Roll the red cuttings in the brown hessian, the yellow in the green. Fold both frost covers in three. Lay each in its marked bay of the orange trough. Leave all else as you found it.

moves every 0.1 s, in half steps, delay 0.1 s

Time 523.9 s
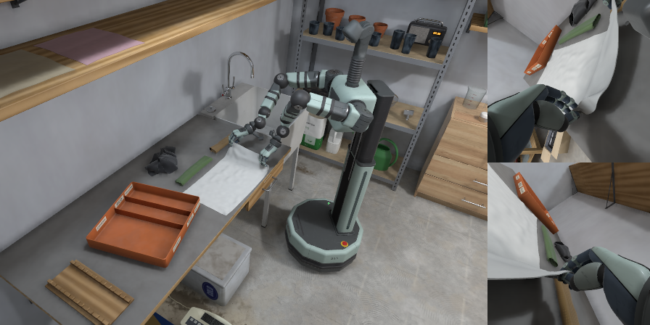C539 R494783642451586484426450455000t514540602i519546605m503540606r489538602e564717716 L536787612496600497578505562000t515464602i521452605m504451604r489454603e574686602

R490484481516492490500 L500482492499498501500i495519491m500509496
R490484481516492490500 L499482493497496503500t503470482i495520491m501510496r500502499
R492484480516492493500 L500484494
R492484480514492495500 L499484493497498503500i497521490
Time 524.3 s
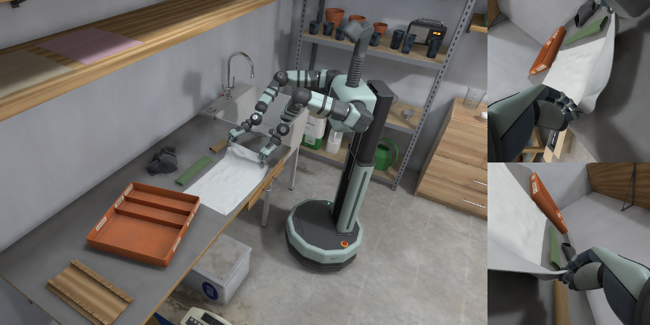C539 R491780638458591491426461445000t514541602i519546605m503540606r489538602e562711712 L535783610494600495576507564000t514464603i519451605m504452604r489454602e574683601

R492486480514492495500 L500486492497498503500r500502500
R492488483513494496500 L499490493499498501500
R496490487509496497500 L500492494
R499492490504498499500 L501494496500498500500t505470481i499522490
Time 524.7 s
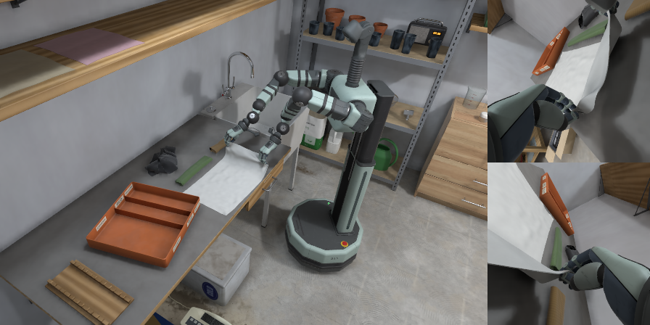C539 R489778635462592498428469438000t514541602i519546605m503540606r489538602e561708705 L535781609493600494575509565000t513464603i518451605m504452605r489455603e575682601

Re500508492
Rm502487492
Lm500510495r501502499
Lt505469481i500522489
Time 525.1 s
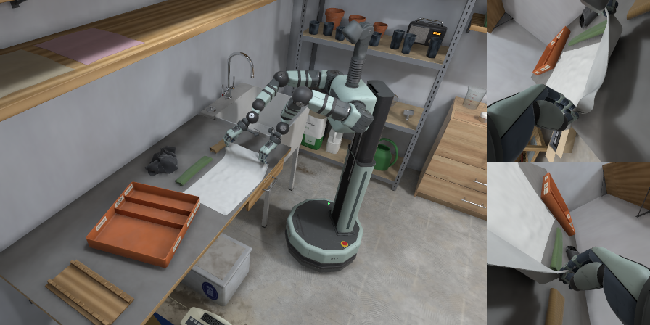C539 R489777634462593499428470437000t514541602i519546605m503540606r489538602e561708704 L535780608493600494575509566000t513464603i517451605m504452605r489455603e575681601

L501500499
hold
R501500501
hold
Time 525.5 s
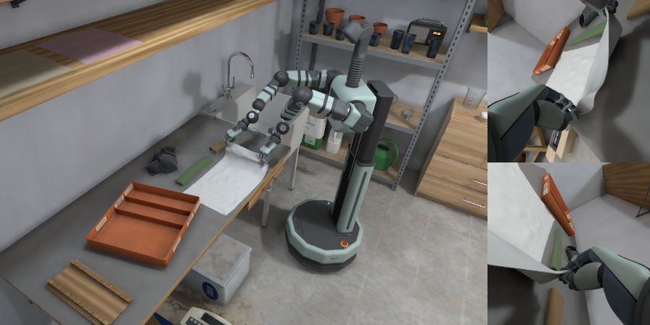C539 R489777634462593499428470437000t514541602i519546605m503540606r489538602e561708704 L535780608493600494575509566000t513464603i517451606m502453604r490456603e575681601

R501500501 L503498500
hold
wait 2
B501501500
B505507500
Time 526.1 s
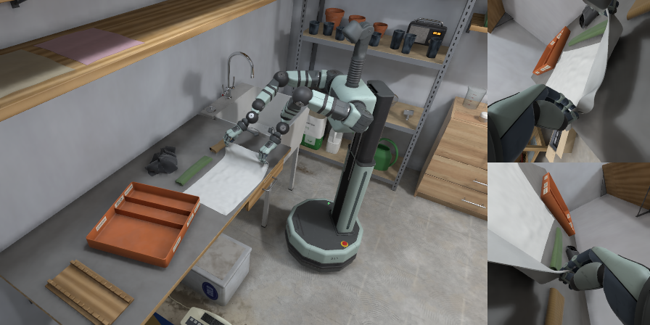C539 R489778634462593499428470437000t514541602i519546605m503540606r489538602e561708703 L535780608493600494575509566000t513464603i517451606m502453605r490456603e575681601

B513519500
B522531500
B528541500
B532545501
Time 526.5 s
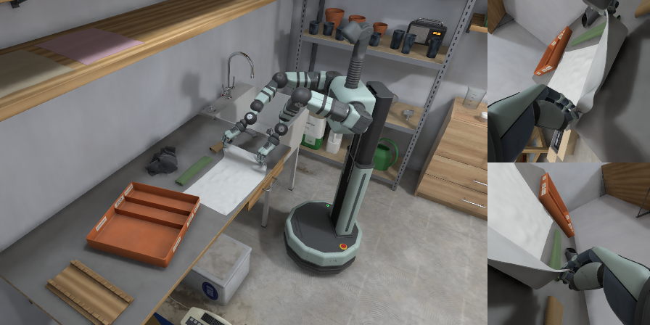C539 R485777628462592499428469438000t514541602i519546605m503540606r489538602e557708695 L531780602493600493575510565000t513464603i517451606m502453605r490456603e571681593

R501500496503500500500 B532545501
B528540500
L507494510499500501500 B521530499
L508494509 B512518500
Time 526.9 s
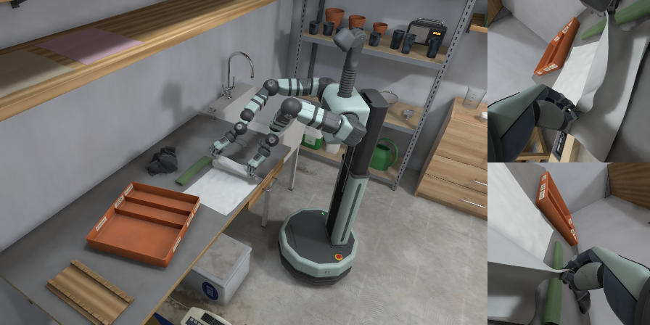C539 R472778605463593500428471437000t514541602i519546605m503540606r489538602e545708675 L518781579494600494575508566000t513464603i517451606m502453604r490456603e559681573

hold
hold
hold
hold
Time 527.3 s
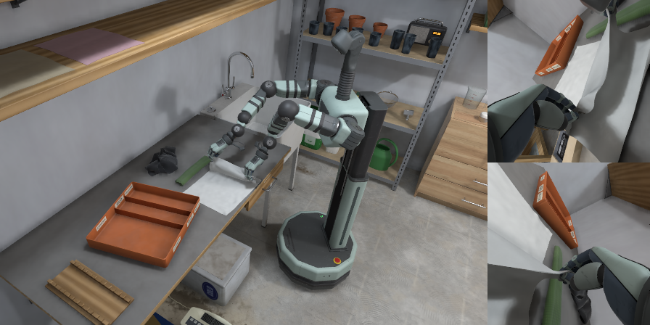C539 R470777601462592500428470437000t514541602i519546605m503540606r489538602e543708671 L517780576493600494575510566000t513464603i517451606m502453604r490456603e557681569

hold
hold
hold
R504496501
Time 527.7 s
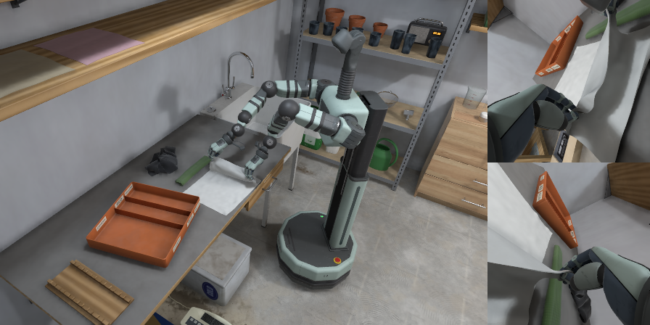C539 R470778601462593500428471437000t514541602i519546605m503540606r489538602e543708670 L516781575493600494575509566000t513464603i517451606m502453604r490456603e557681568

hold
hold
hold
hold
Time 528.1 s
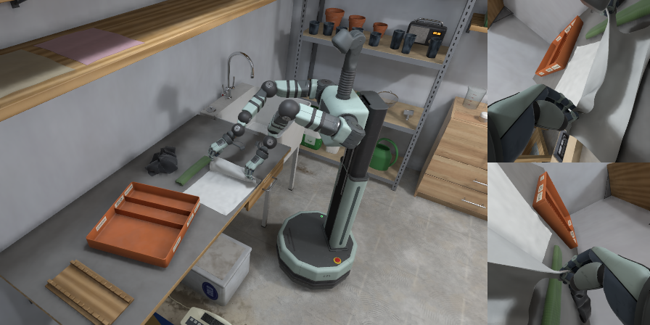C539 R470778601462593500428471437000t514541602i519546605m503540606r489538602e543708670 L516780576493600494575510566000t513464603i517451606m502453604r490456603e557681568

Re501526507
Re504546516
Re505552514
Re507548510
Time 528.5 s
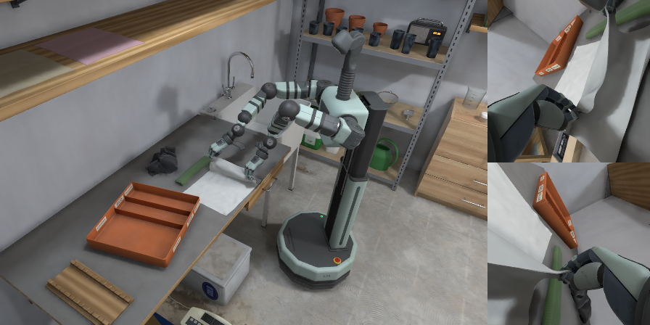C539 R470778601462593500428471437000t514541602i519546605m503540606r489538602e543712673 L516780575493600494575509566000t513464603i517451606m502453604r490456603e557681568

Re508552506
Re510548504
R503500500e511546500
Re513546499
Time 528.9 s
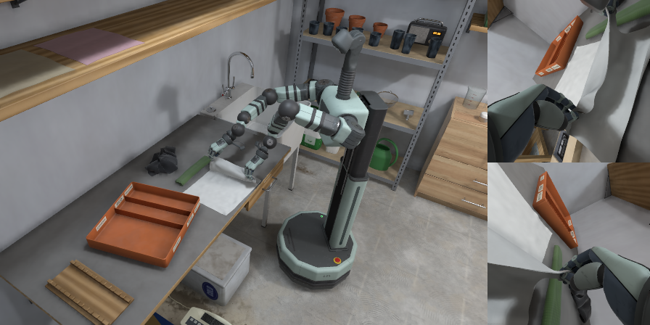C539 R470778601462593500428471437000t514541602i519546605m503540606r489538602e545723675 L516780576493600494575509566000t513464603i517451606m502453604r490456603e557681568

Re514548495
Re516546490
Re517544489
Re517542486
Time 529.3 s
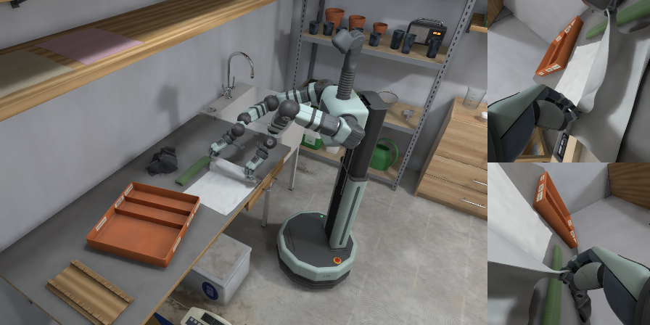C539 R470778601463593500428471437000t514541602i519546605m503540606r489538602e548733675 L516780576493600494575509566000t513464603i517451606m502453605r490456603e557681568

R501500499 L503500497501498499500
R499502496501500501500 L501500496503494497500
R496504493 L500502494506490494500
R496504490503502500500 L500504492507488493500
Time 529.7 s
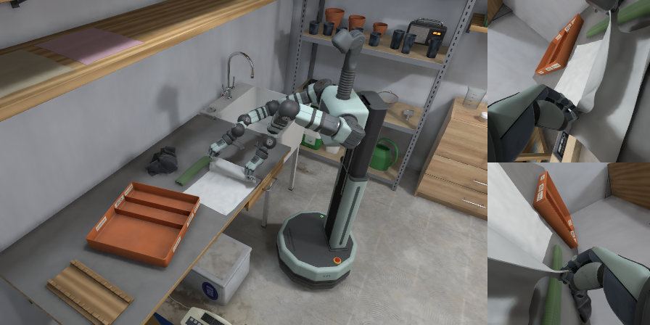C539 R470778601462593500428471437000t514541602i519546605m503540606r489538602e550738673 L516780575494600495573508567000t513464603i517451606m502453605r490456603e556681568

R496506490 L499504490507486493500
R495508489504504501500 L500506489507486493500
R493508490504504501500 L500506489507486493500
R493508490504504499500 L500506489507486493500
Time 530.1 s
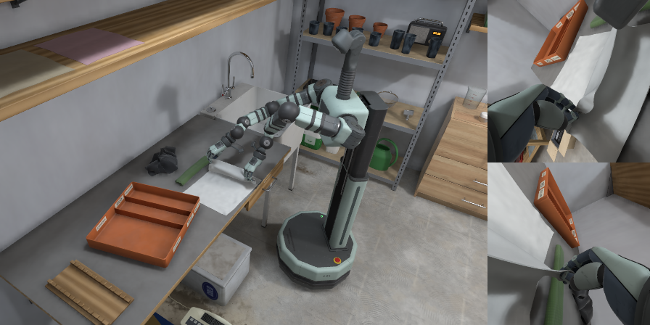C539 R468780599462593503427472437000t514541602i519546605m503540606r489538602e550737669 L516782574500600500567500574000t513464603i517451606m502453605r490456603e556682564

R493512487504504499500 L499508490510486493500
R493514487506506500500 L499510490510486493500
R493514487506506500500 L500512489507486493500
R492514489503506500500 L500512489506486494500
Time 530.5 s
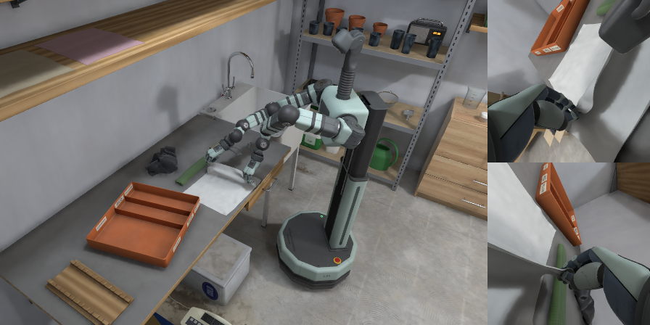C539 R466783596463593508424475439000t514541602i519546605m503540606r489538602e549736661 L515784571505600508557491581000t513464603i517451606m502453605r490456603e555684560

R493514490503506500500 L499512490506488494500
R493514490506506500500 L500512492506490497500
R493516490506508500500 L500514492506490497500
R496516490504508499500 L500516492504490496500
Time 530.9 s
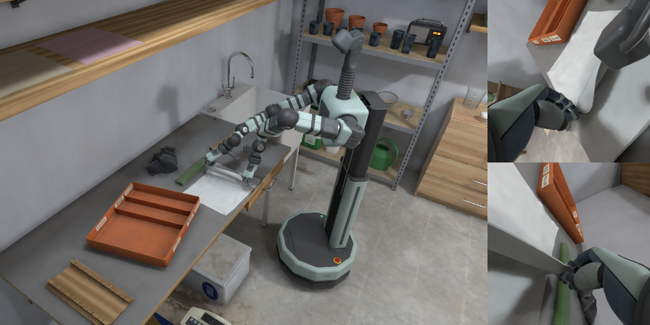C539 R464787593464593512422477442000t514541602i519546605m503540606r489538602e549735655 L514787570507599513551486585000t513464603i517451606m502453605r490456603e555686558

R496516493503508500500 L502514493504492496500
R497514494504508501500 L502514493503492497500
R496510496504506501500 L503512494501494499500
R499508499503504500500 L504508496501496499500
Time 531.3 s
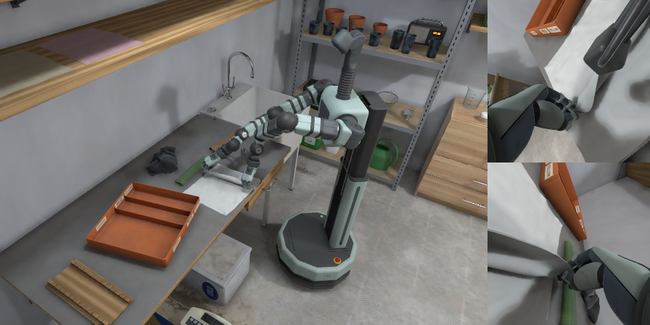C539 R463791591465592517419479446000t514541602i519546605m503540606r489538602e552732641 L513790568509598517544481588000t513464603i517451606m502453605r490456603e554690556

R504504501 L504504496
hold
L504500501500500500500
hold
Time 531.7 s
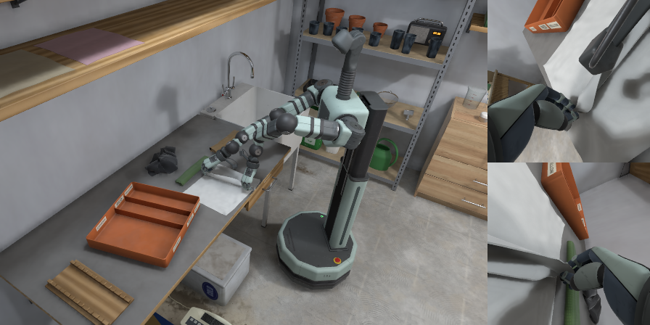C539 R462792590466592518418480446000t514541602i519546605m503540606r489538602e554730636 L513791568509598518543480588000t513464603i517451606m502453605r490456603e554690556

hold
hold
hold
R507494507 L504498501497502500500
R508494509500502503500 L503498503497504500500
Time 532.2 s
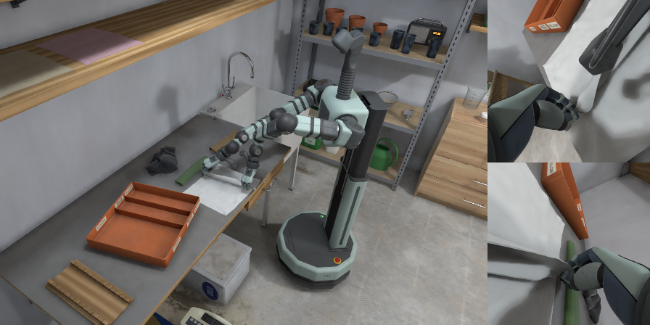C539 R462792590466592519418480447000t514541602i519546605m503540606r489538602e554730636 L513791568508598518543480588000t513464603i517451606m502453605r490456603e554690556

R511494511499502504500 L500498503496508501500
R511494509496500504500t503527483m502488492 L499498504494510503500
R508496509494500503500t502519489i498485493m501493495r500503501 L501498504494510503500t503477488i500518493m502507497r500500499
R507496504494500503500t500505498i498492497m501499497r500505500 L501496504494508503500t501493497i500508497m501502499r500498500
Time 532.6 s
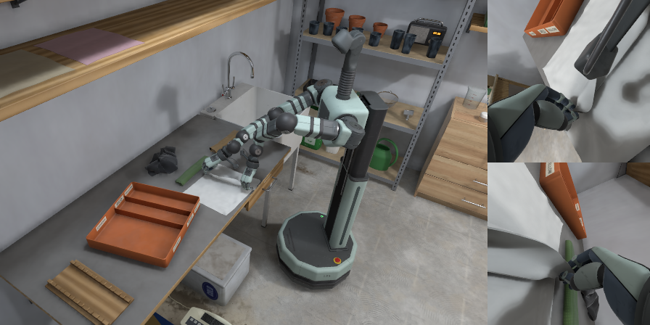C539 R463791591464592518418478447000t514541602i519546605m503540606r489538602e552734645 L512791568508598515547483587000t513464603i517451606m502453605r490456603e554690557

R506496503t498490502i498501500m500508499r500506499 L500496500497506503500t499508501i499498499m501496500r500493499
R504496501497500503500t497492502i496499500m501505499r500505500 L500496500497504503500t497506501i496501499m500499500r500497499
R504496501497500503500t498488503i497501500m501508500r500507500 L500498500499504501500t498510502i498497500m500496501r500494499
R506498503496498501500t498492502i498500500m501504500r500505501 L500498500499504501500t499506501m500498501r500497500
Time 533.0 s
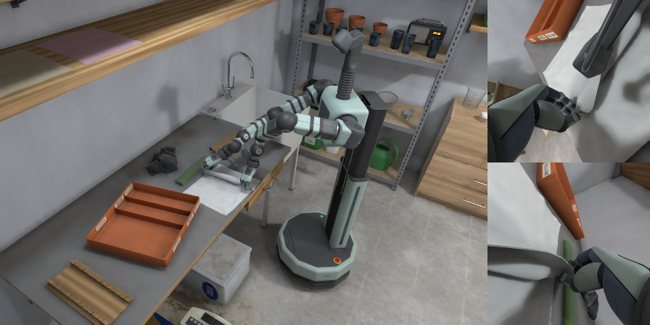C539 R463791591462591515418475448000t513535603i518548606m503545605r490544601e551735648 L512791568507599512551486585005t513468604i518451605m503450605r490451602e554690558

R504498501496498501500t500493501i499505500m500506500r500506500 L499498499497504503500t500506500i500494500m500495500r500494500
R504498501496500501500t500499500i501502500m500501500r500502500 Lt500501500i500499500m500499500r500499500
R504496501496500501500t501498499i501504500m500503500r500504500 L501496499496504501500t500503500i500497500m500496500r500497500
R503494503496498501500t500500499i501501500m500501500r500501500 L500496497496506501500t500501500i500499500m500498500r500499500
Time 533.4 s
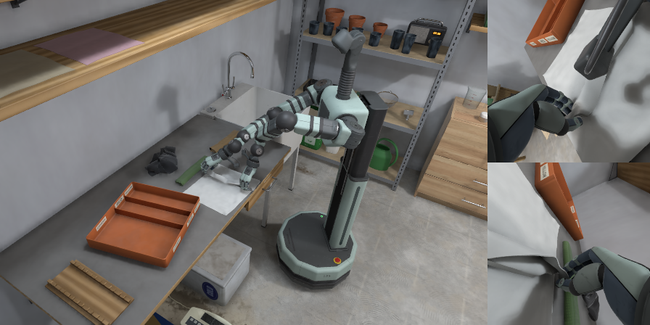C539 R463791591461591512419472448010t512528605i517550605m503550605r489550602e551736650 L511791568506599510554488584016t513475604i518447605m503447605r490446602e554690559

R503492503494498503500t500496500i500504500m500504500r500505500 L496496493496506504500t500504500i500495500m500495500r500495500
R500490503493498504500t500499500i500501500m500501500r500502500 L493496487494508506500t500501500i500499500m500499500r500499500
R499488501493498501500t500496500i500505500m500504500r500505500 L489496483494508506500t500504500i500496500m500497500r500496500
R497486500493498501500t500498500i500502500m500501500r500501500 L488496479496506504500t500501500i500499500m500499500r500499500
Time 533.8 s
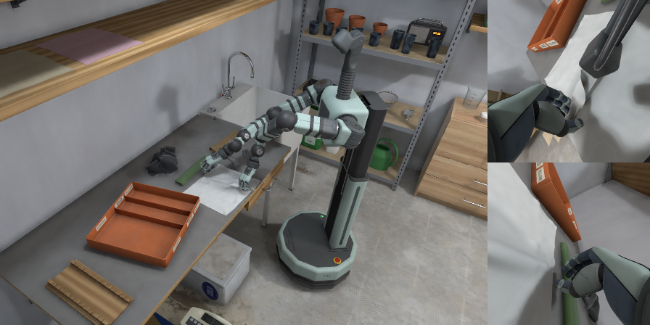C539 R463790591459591507420468449014t512526604i518553605m504553605r489554602e551737653 L510790566504600505559493581021t512478605i517444605m503443605r489443602e554689559

R494484500493498501500t500495500i500505500m500505500r500504500e501500496 L488496479496506504500t500505500i500495500m500496500r500496500
R496484501493498498500t500498500i500501500m500501500r500501500 L488498479496506504500t500501500i500499500m500499500r500499500
R499484501493498498500t500496500i500504500m500504500r500504500 L488496479496506504500t500504500i500496500m500496500r500496500
R497480503493498498500t500499500i500501500m500501500r500501500 L489494480494506503500t500501500i500499500m500499500r500499500
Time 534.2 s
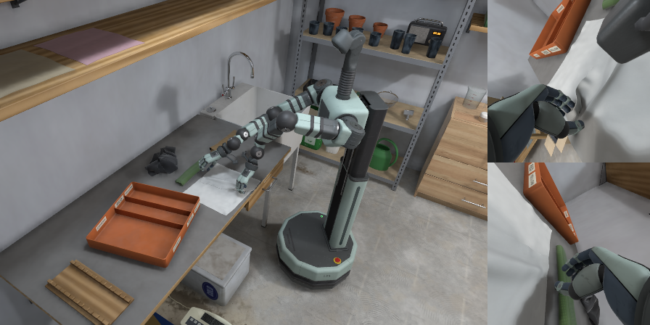C539 R461787591460592502421466449022t512522604i518557605m503556605r489557602e551737653 L507790561502600502562497578028t512481605i517440605m503441605r489440602e554689558

R499472501492496494500t500495500i500504500m500505500r500505500 L489486480493506504500t500504500i500496500m500496500r500496500
R501464501490492490500t500499500i500501500m500501500r500501500 L489478480493506507500t500501500i500499500m500499500r500499500
R506460500489490489500t500496500i500504500m500504500r500504500 L492468483493504507500t500504500i500496500m500496500r500496500
R506462500489490489500t500499500i500501500m500501500r500501500 L493460484494504506500t500501500i500499500m500499500r500499500
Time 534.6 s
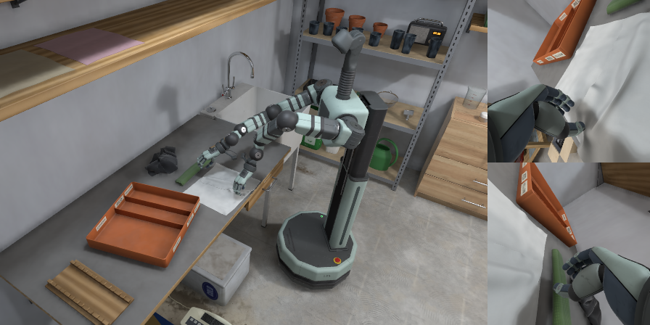C539 R460782590464593495421466449028t512519604i518559605m503560605r489560602e549734655 L504787557499600498566503575033t512483605i518438605m503438605r489437602e555687557

R504464501489492489500t500495500i500504500m500504500r500504500 L495458489494504506500t500504500i500496500m500496500r500496500
R506466500492492489500t501498500i500501500m500501500r500501500 L496462490496502504500t500501500i500499500m500499500r500499500
R506472500493492490500t501496500i500504500m500504500r500504500 L499468493496502504500t500505500i500496500m500496500r500496500
R507478499494494494500t500494500i500507500m500506500r500506500 L500476494t500506500i500495500m500495500r500495500
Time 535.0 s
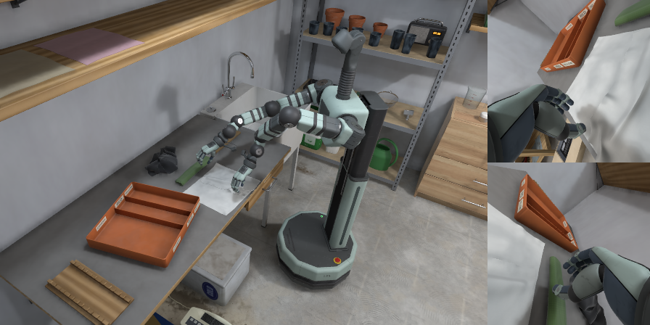C539 R461775590472595486422469446034t512516604i518562605m503563605r489563602e547729657 L502779554494600494567508574039t512486605i518435605m503435606r489434602e556681556

R506488500497498497500t500492500i500508500m500508500r500508500 L500486497
R504494501499500499500
Rr500503500
hold
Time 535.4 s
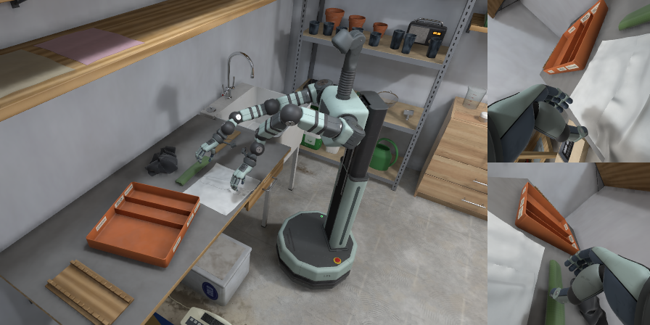C539 R461772590476596483422470445048t512509604i518570606m503570605r489570602e546727657 L502776553493600493568510573048t512491605i518430605m503430605r489430602e557679555

hold
hold
R506498503
L503498500
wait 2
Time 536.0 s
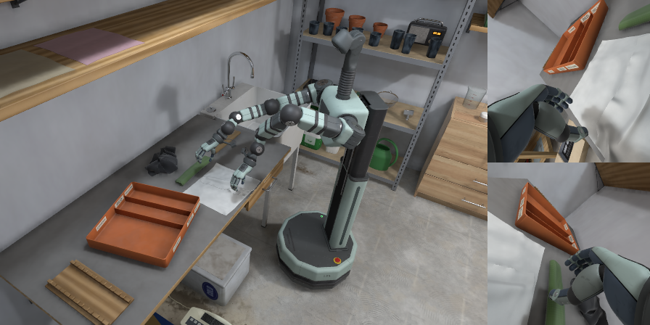C539 R461772590476596483422470445050t513508604i518571605m503571605r489571602e546727657 L502776553493600493568510573049t512491605i518430605m503430605r489429602e557679555

R510500510503496497500 L510498513t501501500i500499500m500499500r500499500
R517500520506494494500t500499500i500501500m500501500r500501500 L518498527501498499500
R522500531507492493500 L526498541503496497500t500502500i500498500m500498500r500498500
R526502539509488492500i500501500 L530498551503496497500
